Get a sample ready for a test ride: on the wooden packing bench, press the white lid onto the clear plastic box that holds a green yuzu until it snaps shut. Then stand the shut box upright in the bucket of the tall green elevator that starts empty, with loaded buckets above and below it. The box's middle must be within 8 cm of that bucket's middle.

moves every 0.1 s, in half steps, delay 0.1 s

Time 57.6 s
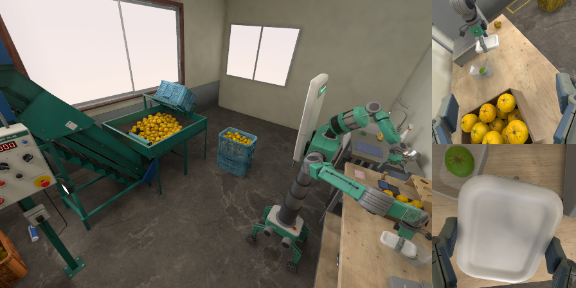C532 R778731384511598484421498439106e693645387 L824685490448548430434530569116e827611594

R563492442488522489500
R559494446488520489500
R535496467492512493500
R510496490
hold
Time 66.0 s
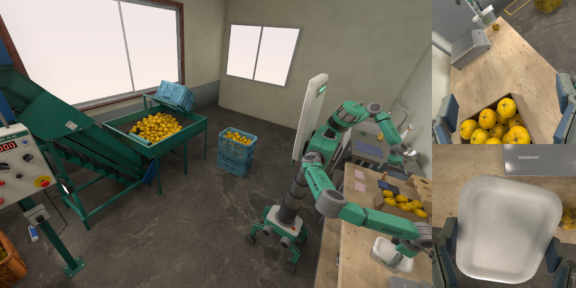C532 R725709361515598514429521433106e638654389 L819685485444548433438530573116e826611589

B479489452
B476488444
B473487437
B470487432
B467486427
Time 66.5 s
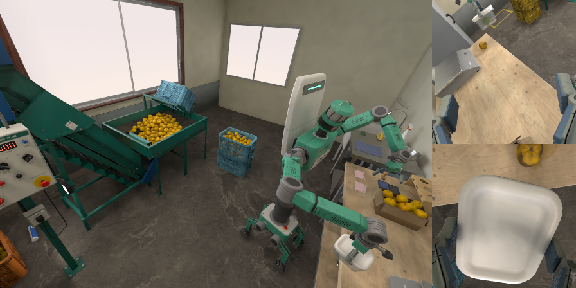C532 R671710365518598510416521450106e593654411 L790685465431549447455529585116e821611565

B466485423
B466484421
B466484421
B466484422
B467485423
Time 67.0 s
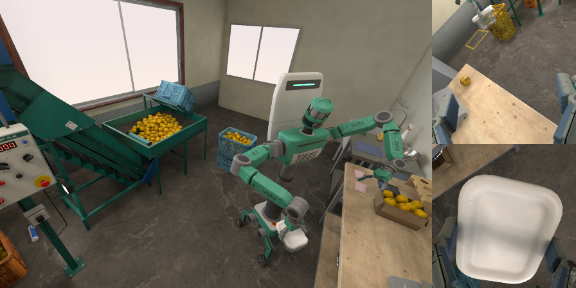C532 R603710389521598505405521477106e542654456 L746685449418549469482529594116e806611537

B468486427
B471487432
B473487438
B477489446
B480490454
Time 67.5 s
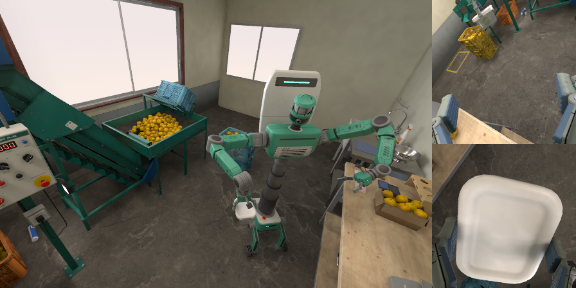C532 R555710424521598499402521501106e512654504 L708685448413549490506530595116e787611517

B484492463
B489494473
B493497483
B497499492
B500500496
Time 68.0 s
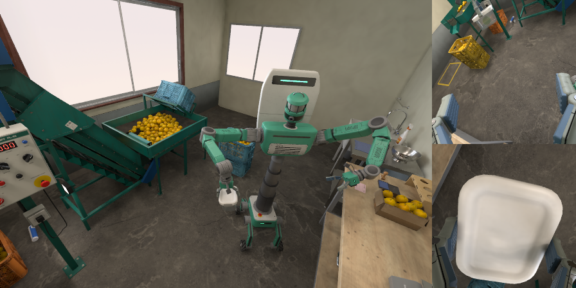C532 R539710440521598497403521510106e505654523 L694685449413549498515530594116e779611511

B501500492
B500500484
B500500477
B500499471
B500499464
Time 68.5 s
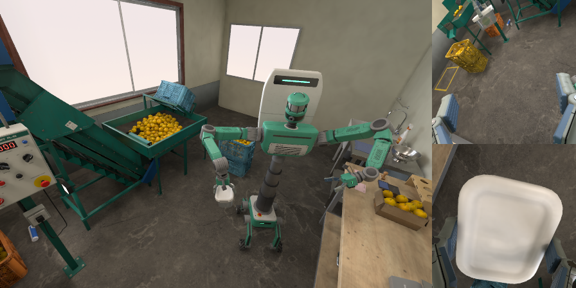C532 R531709448520598496404521517106e502654534 L687685447413548504521530593116e775611503

B500500457
B500501452
B500500447
B500500441
B500500436
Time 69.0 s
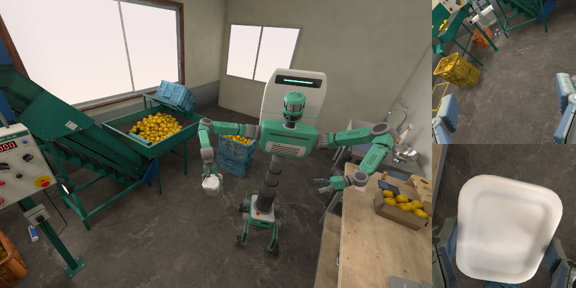C532 R511709474519598492409521535106e498654564 L663685443415548521538530587116e761611482

B500500432
B500500428
B500500425
B500500422
B500500420
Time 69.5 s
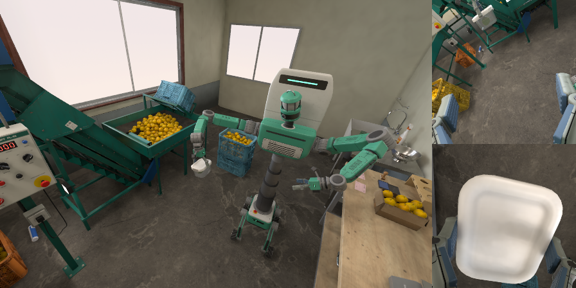C532 R491710519517598487422521559106e504654609 L629685447424549544561529573116e733611457

B500500419
B500500417
B500500416
B500500416
B500500417
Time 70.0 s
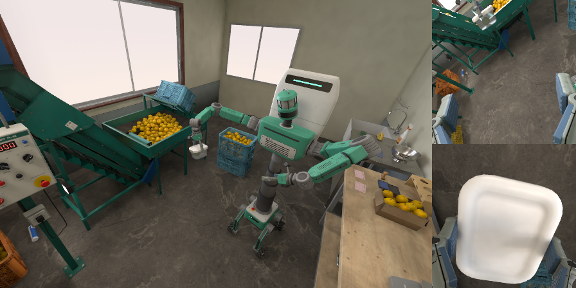C532 R484710574512598482444521580106e525654655 L593685462442549565581529551116e695611439

B500500418
B500500419
B500500421
B500500424
B500500428
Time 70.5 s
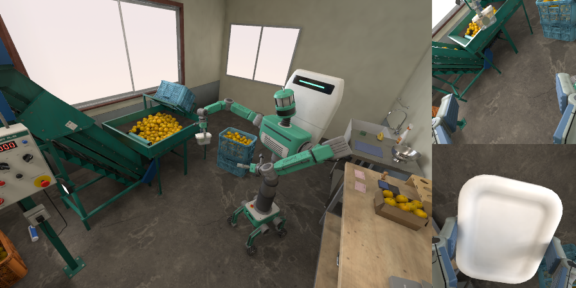C532 R495710626506598480471521593106e557654691 L565685487464549580593529524116e655611434

B500500431
B500500436
B500500441
B500500445
B500500450
